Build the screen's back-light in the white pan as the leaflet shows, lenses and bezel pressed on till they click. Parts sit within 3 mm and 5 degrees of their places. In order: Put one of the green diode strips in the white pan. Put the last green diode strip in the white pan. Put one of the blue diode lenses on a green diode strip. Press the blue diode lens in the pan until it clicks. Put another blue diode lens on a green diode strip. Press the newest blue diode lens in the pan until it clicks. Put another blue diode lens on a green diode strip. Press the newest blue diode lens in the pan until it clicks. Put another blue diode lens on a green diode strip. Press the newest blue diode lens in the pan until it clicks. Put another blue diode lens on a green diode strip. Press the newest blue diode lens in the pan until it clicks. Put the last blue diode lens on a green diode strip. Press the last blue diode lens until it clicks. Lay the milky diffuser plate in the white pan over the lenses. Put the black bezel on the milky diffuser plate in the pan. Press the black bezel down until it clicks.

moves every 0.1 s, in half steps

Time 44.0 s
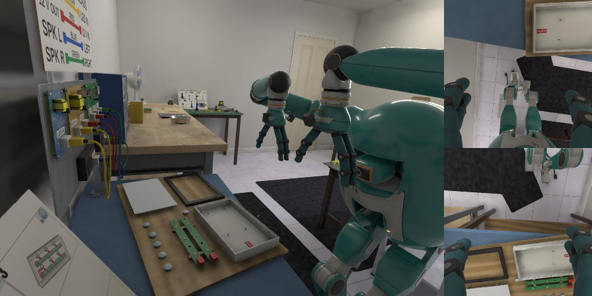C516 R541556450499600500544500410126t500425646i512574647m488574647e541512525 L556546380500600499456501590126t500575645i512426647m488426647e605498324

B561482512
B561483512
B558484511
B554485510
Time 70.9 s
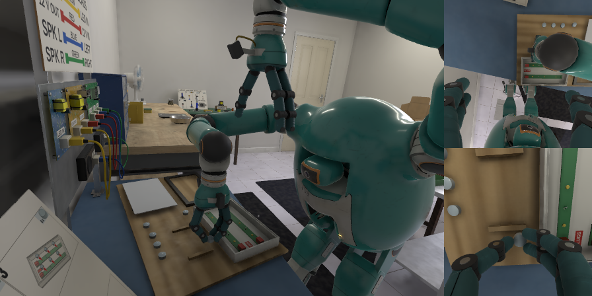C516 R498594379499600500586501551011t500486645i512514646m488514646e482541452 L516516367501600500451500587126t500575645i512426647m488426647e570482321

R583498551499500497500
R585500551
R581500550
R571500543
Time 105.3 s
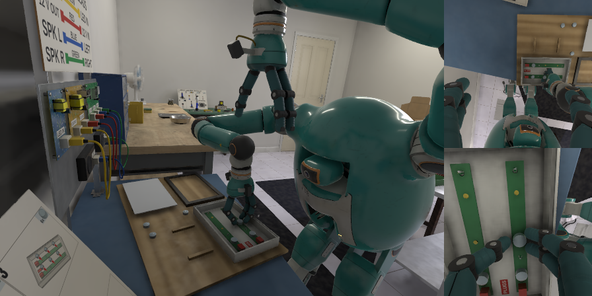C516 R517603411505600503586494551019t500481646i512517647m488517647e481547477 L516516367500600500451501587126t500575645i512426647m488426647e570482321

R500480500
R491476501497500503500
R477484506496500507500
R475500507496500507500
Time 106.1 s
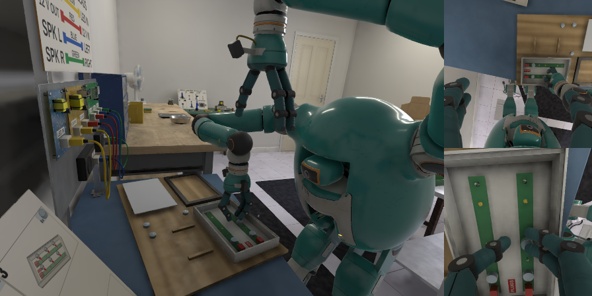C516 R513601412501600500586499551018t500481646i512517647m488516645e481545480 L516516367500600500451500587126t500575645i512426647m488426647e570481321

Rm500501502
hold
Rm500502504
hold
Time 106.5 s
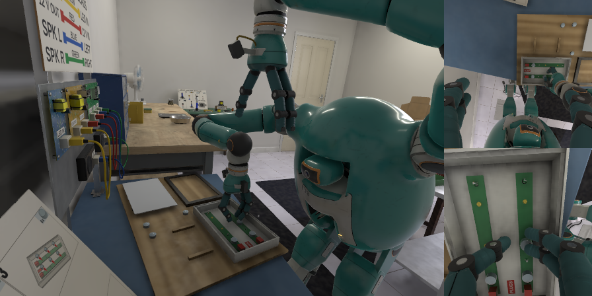C516 R513601412501600500586499551018t500481646i512517647m488516644e481545480 L516516367500600500451501587126t500575645i512426647m488426647e570482321

R496510499t500497500i500503500m500506505
R497498497m500507505
R493486496m500508505
R487472494m500508503
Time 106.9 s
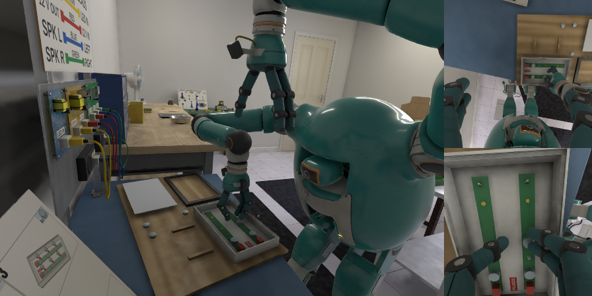C516 R512599412501600500586499551025t500479646i512520647m488522649e480544480 L516516367501600500451501587126t500575645i512426647m488426647e570482321

R468466490m500501500
R439474479m500498498
R421488471m500496497
R411496468
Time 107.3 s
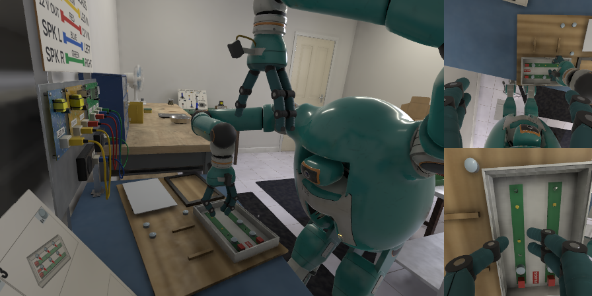C516 R498594407501600501586499551025t500479646i512520647m488520647e480540480 L516516367500600500451501587126t500575645i512426647m488426647e570482321

R411502468
R411502468
R411502468
R409500468
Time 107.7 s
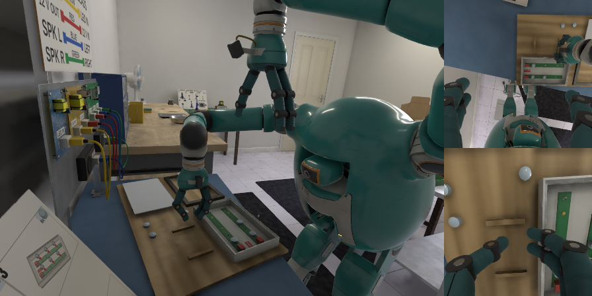C516 R479594400501600501586499551024t500479646i512520647m488520646e479540475 L516516367500600500451501587126t500575645i512426647m488426647e570482321

R409502468
R411504468
R418506473e500492458
R430512476
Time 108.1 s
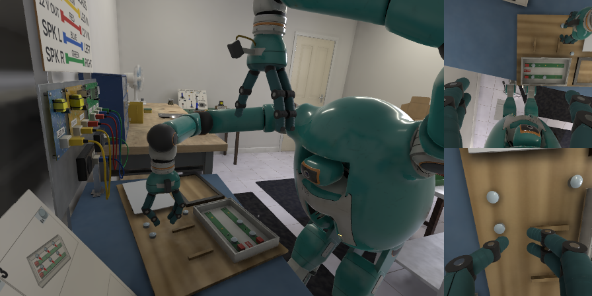C516 R461595393502600501586498551024t500478646i512520647m488520646e479539467 L516516367500600500451501587126t500575645i512426647m488426647e570481321

R449516482
R470524489
R485518495
hold
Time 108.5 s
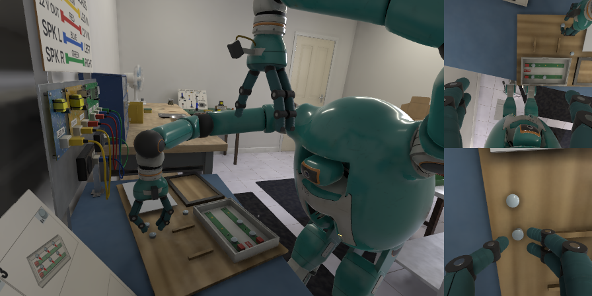C516 R455599391501600500586499551024t500478646i512520647m488520646e480541461 L516516367500600500451501587126t500575645i512426647m488426647e570482321

R500502500
hold
hold
R498510499
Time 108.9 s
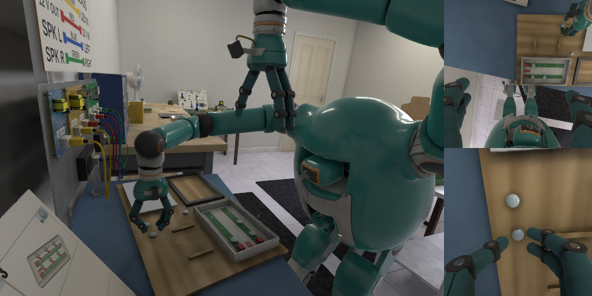C516 R455599391501600500586499551024t500478646i512520647m488520646e480541462 L516516367500600500451501587126t500575645i512426647m488426647e570482321

R499520497499500502500
R501522498
R502518501
R500512500
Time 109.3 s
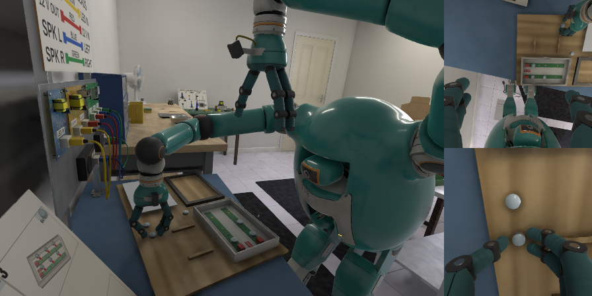C516 R455603391500600500586500551024t500478646i512520647m488520646e480543462 L516516367500600500451501587126t500575645i512426647m488426647e570482321

R500508500
R500506500
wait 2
Rt500506500i500494500m500495501
Rm500495500
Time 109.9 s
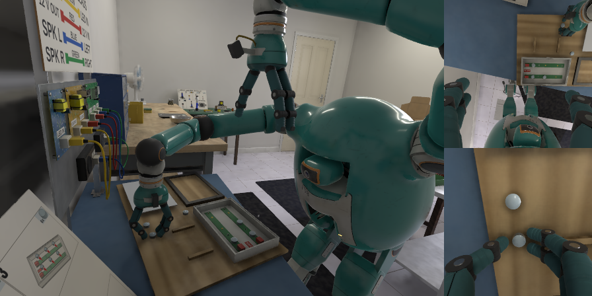C516 R454604391500600500586500551024t500479646i512520647m488519647e481543461 L516516367500600500451500587126t500575645i512426647m488426647e570482321

Rm500495500
Rt500506499i500493499m500494499
Rt500506500i500492499m500495500
Rt500501500m500498500
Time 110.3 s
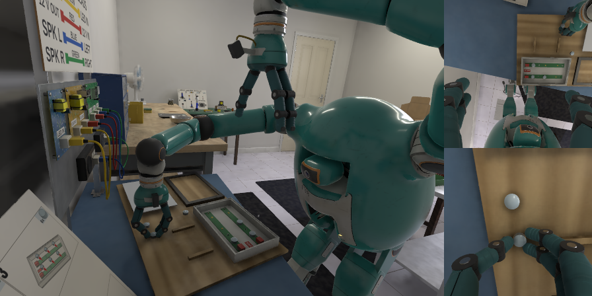C516 R455604391500600500586500551012t500486646i512516647m488514647e481543461 L516516367500600500451500587126t500575645i512426647m488426647e570482321

Ri500493499m500501500
Rt500502499i500499499m500497499
hold
hold
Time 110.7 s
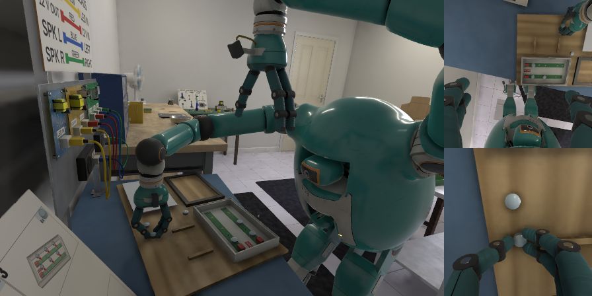C516 R455604391500600500586500551011t500486646i512514647m488514647e481543461 L516516367500600500451501587126t500575645i512426647m488426647e570482321

R500496500
R500486500
R502472501
R508460500
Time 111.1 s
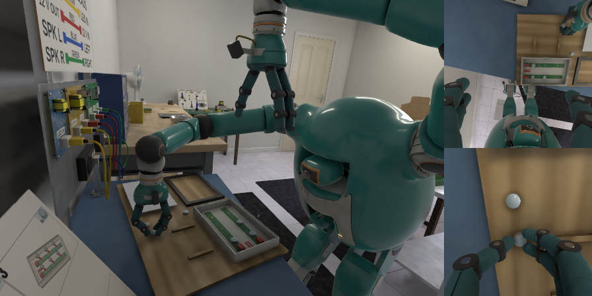C516 R455601391500600500586500551011t500486646i512514647m488514647e480542462 L516516367500600500451501587126t500575645i512426647m488426647e570482321

R527460506
R555470513
R576484517
R588492521e498496535
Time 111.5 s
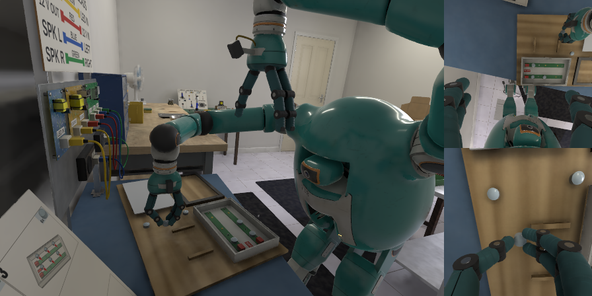C516 R465595393499600500586501551011t500486646i512514647m488514647e479540467 L516516367500600500451500587126t500575645i512426647m488426647e570482321

R590498521e498496527
R590500520
R590502520
R590500520
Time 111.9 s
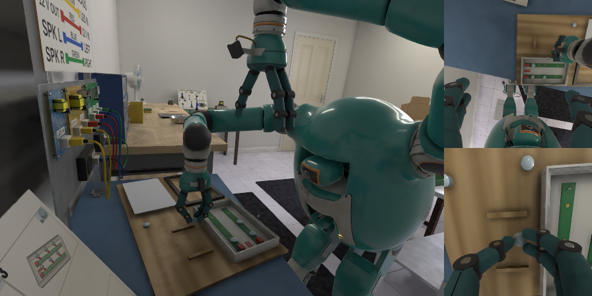C516 R485594398499600500586501551010t500486646i512514647m488514647e479540473 L516516367500600500451500587126t500575645i512426647m488426647e570482321

R584500520
R572500516
R557502513
R539502508
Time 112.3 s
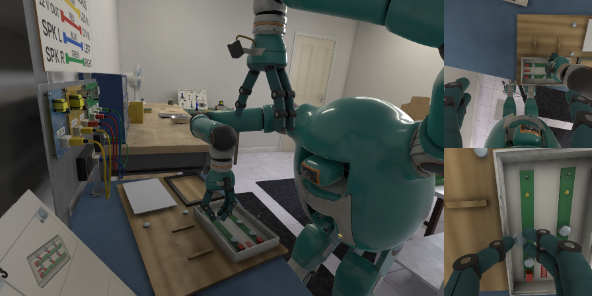C516 R501594402499600500586501551010t500486646i512514647m488514647e480542474 L516516367500600500451500587126t500575645i512426647m488426647e570482321

R524502505
R510502503501500498500
hold
hold
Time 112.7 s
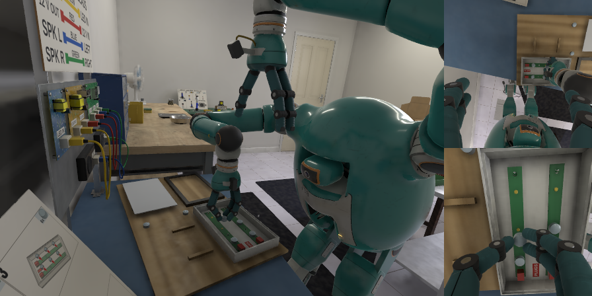C516 R504595403500600500586500551010t500486646i512514647m488514647e480542473 L516516367500600500451501587126t500575645i512426647m488426647e570482321

hold
R498514499
R496528501
R496530501
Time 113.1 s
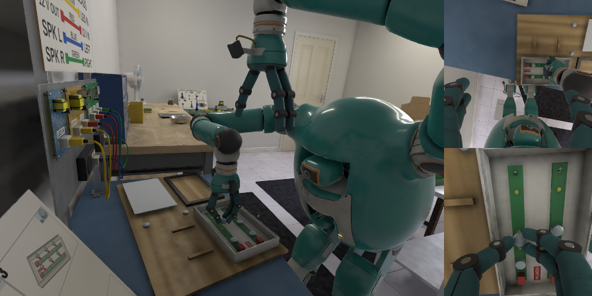C516 R503598403500600500586500551010t500486646i512514647m488514647e480544474 L516516367500600500451500587126t500575645i512426647m488426647e570482321

R498524499
R500516500
R500512500
R500510500
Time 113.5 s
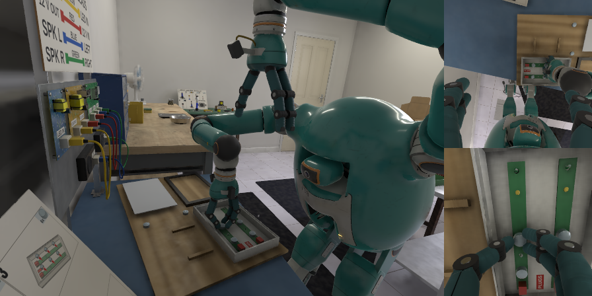C516 R503601403500600500586500551010t500486646i512514647m488514647e480546474 L516516367500600500451501587126t500575645i512426647m488426647e570482321

hold
R500502500
hold
hold
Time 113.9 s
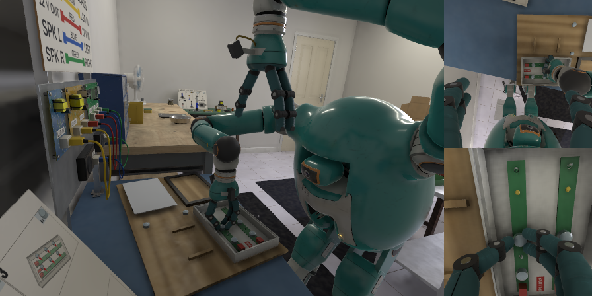C516 R503602403500600500586500551010t500486646i512514647m488514647e480546474 L516516367500600500451501587126t500575645i512426647m488426647e570482321

Rt500501500m500499500
Rt500499500i500499500m500499500
Rt500498500i500502500m500502500
Rt500497500i500503500m500503500
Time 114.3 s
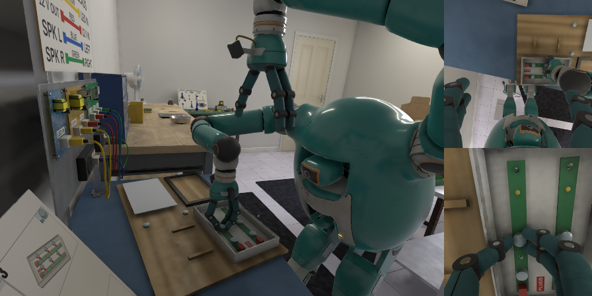C516 R503602403500600500586500551012t500485646i512514647m488514647e480546474 L516516367500600500451501587126t500575645i512426647m488426647e570482321

R500502500t500497500i500504500m500504500
hold
Rt500498500i500501500m500501500
hold
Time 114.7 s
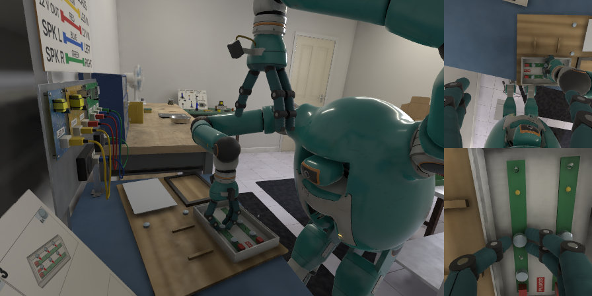C516 R503603403500600500586500551018t500482646i512517647m488518647e480546474 L516516367500600500451501587126t500575645i512426647m488426647e570482321

R500492500
R500478500
R509476505
R525486514
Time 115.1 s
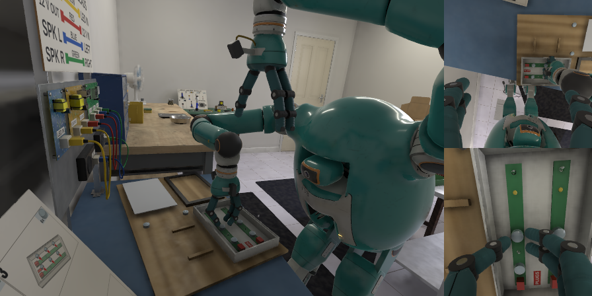C516 R505599403500600500586500551019t500481646i512517647m488518647e480545474 L516516367500600500451500587126t500575645i512426647m488426647e570482321

R528498517
R514512510
R503520503
R500520500
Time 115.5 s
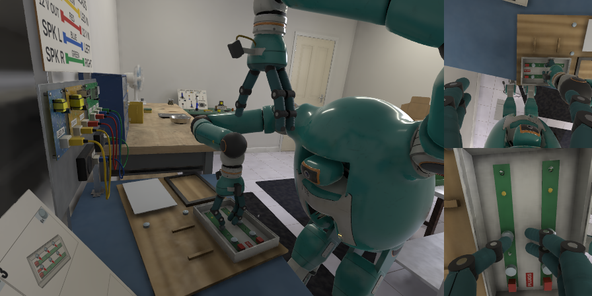C516 R507600405499600499586501551018t500483645i512517647m488518647e480545475 L516516367500600500451500587126t500575645i512426647m488426647e570482321

R502522501t500499500
R503520503
Rt500497502
R503518503
Rt500497503
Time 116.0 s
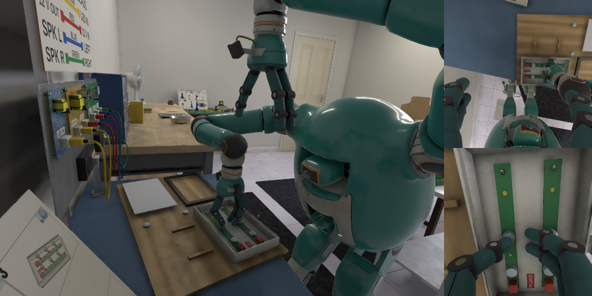C516 R507601405498600499586502551016t500484644i512517647m488518647e480546475 L516516367500600500451501587126t500575645i512426647m488426647e570482321

R503510503t500493503i500503500m500502499
R503498503t500491503
R496484501t500491503
R480468498t500493502i500501500
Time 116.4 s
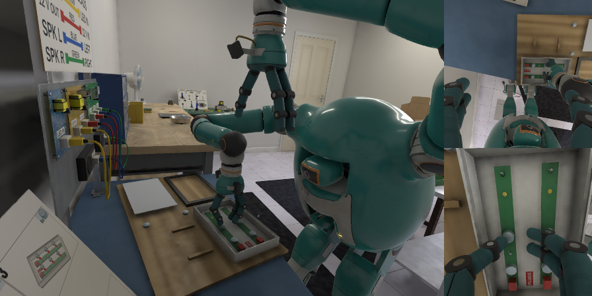C516 R506598405500600500586500551027t500476647i512520647m488519646e480545475 L516516367500600500451501587126t500575645i512426647m488426647e570482321

R453466498t500501500
R421480497t500503499e497472518
R401492495
R391498494t500502499
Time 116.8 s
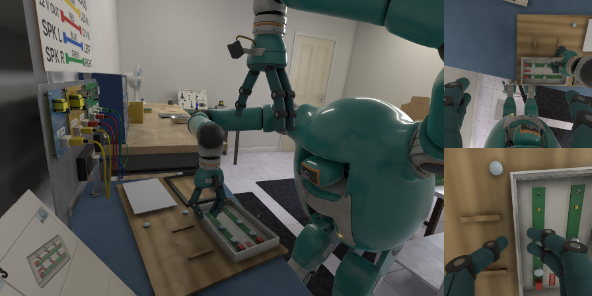C516 R489594404500600500586499551025t500478646i512520647m488520646e479540478 L516516367500600500451501587126t500575645i512426647m488426647e570482321

R389498495
R388500497
R390502495
R392504496
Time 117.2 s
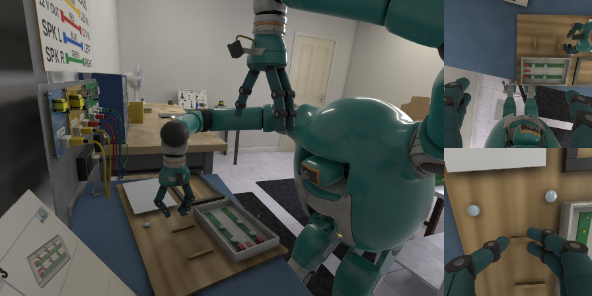C516 R465594403501600500586499551024t500479646i512520647m488520646e479539477 L516516367500600500451501587126t500575645i512426647m488426647e570482321

R399506496
R416510495
R438516498
R461522498
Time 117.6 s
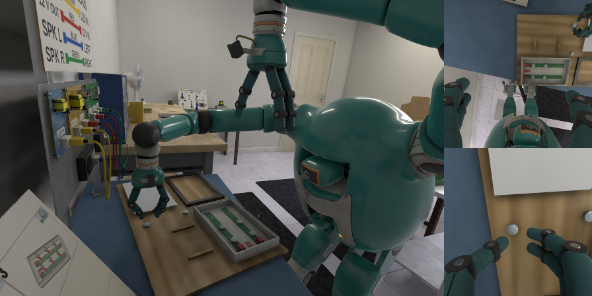C516 R448597402501600500586499551024t500479646i512520647m488520646e479539471 L516516367500600500451501587126t500575645i512426647m488426647e570482321

R480520498
R494512500
hold
R500500500
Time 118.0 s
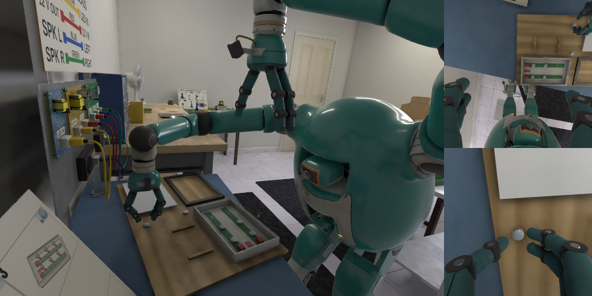C516 R447599402500600500586500551024t500479646i512520647m488520646e479541470 L516516367500600500451501587126t500575645i512426647m488426647e570482321

hold
R501504498
R501514498
R500522500502500501500
R498522499
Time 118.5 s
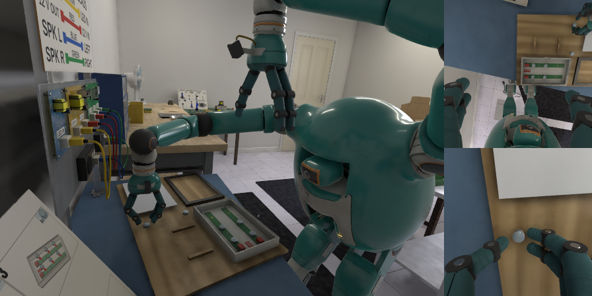C516 R447601402500600500586500551024t500479646i512520647m488520646e480542469 L516516367500600500451501587126t500575645i512426647m488426647e570482321

R500516500
R500510500e501496503
R500506500
hold
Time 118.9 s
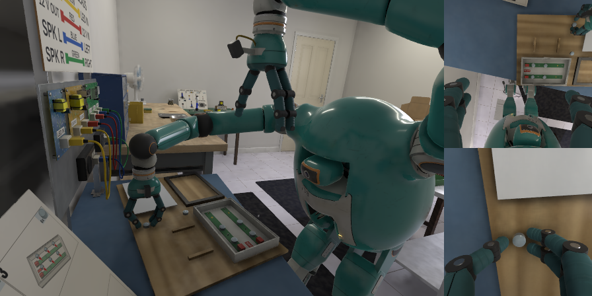C516 R446604402500600501586500551024t500479646i512520647m488520646e480542469 L516516367500600500451500587126t500575645i512426647m488426647e570482321

hold
hold
Rt500505500i500495500m500497500
Rm500496500
Rt500505500i500495500
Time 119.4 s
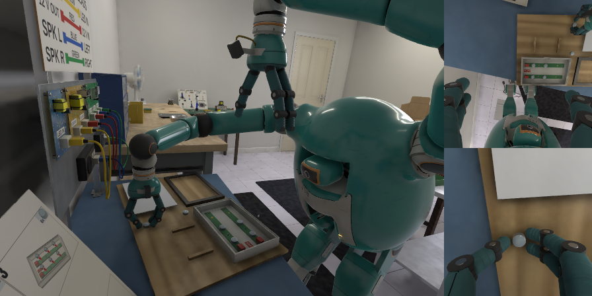C516 R446604402500600501586500551018t500482646i512517647m488518646e480542469 L516516367500600500451501587126t500575645i512426647m488426647e570482321

Rt500505500i500495500m500496500
Rt500505500i500495500m500496500
Rt500505500i500495500m500496500
Rt500500499i500499499m500499500
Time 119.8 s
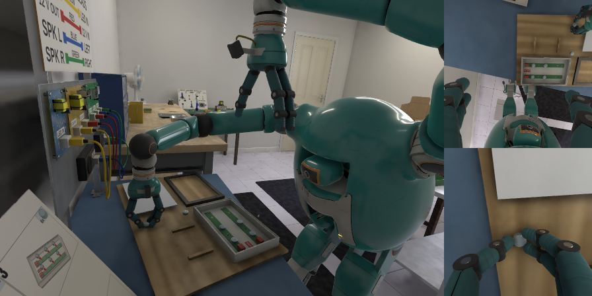C516 R446604402500600501586500551011t500486646i512513647m488514647e480542469 L516516367500600500451500587126t500575645i512426647m488426647e570482321

Rt500502499i500499499
hold
hold
R500498500
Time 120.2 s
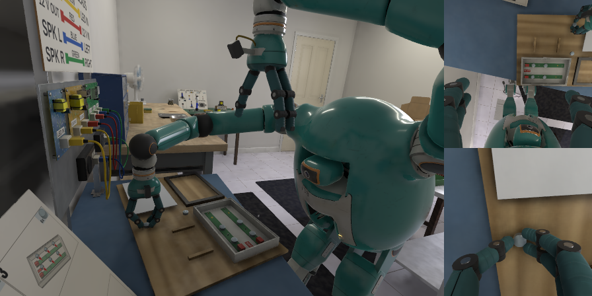C516 R446604402500600501586500551011t500486646i512513647m488514647e480542469 L516516367500600500451501587126t500575645i512426647m488426647e570482321

R500488500
R502476501
R508464502
R519458506
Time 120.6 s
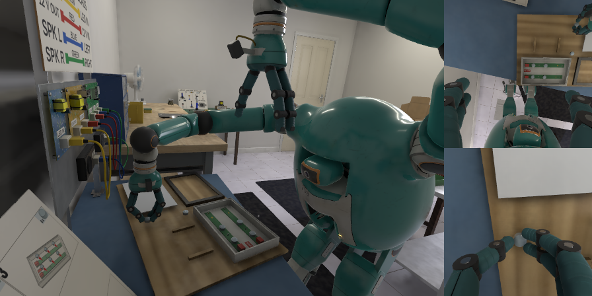C516 R448598402500600501586500551011t500486646i512513647m488515647e479540470 L516516367500600500451500587126t500575645i512426647m488426647e570482321

R547466517
R574480525
R589492532
R594496533
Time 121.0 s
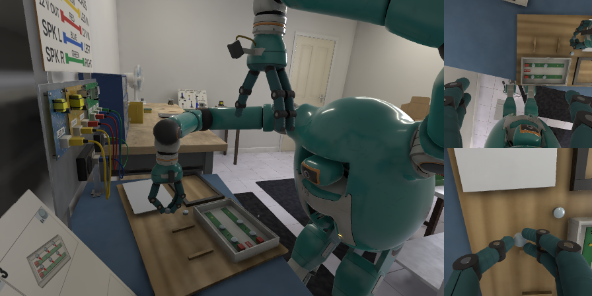C516 R464594408499600501586500551011t500486646i512513647m488515647e479538480 L516516367500600500451500587126t500575645i512426647m488426647e570482321

R596500534
R595500531499500497500e507492544
R597500532
R594500533
